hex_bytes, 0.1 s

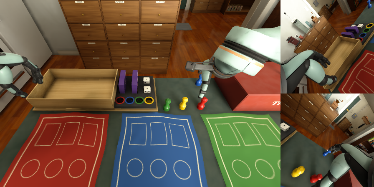R 198 293 303, -1 100 2, 31 -1 95, 81, tips 12 -20 98, 18 99 99, 3 99 100. L -277 230 227, 1 100 0, -18 0 -98, 35, tips 12 -15 104, 18 -63 106, 3 -63 105. Base. Head 0 28. Camera 400, 0 75 66, 100 0 0

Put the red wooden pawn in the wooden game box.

7AE7FF7FF8067FC8110008008008008008008008008008008068007FE800800800902800800800800800800800800800800800800800800
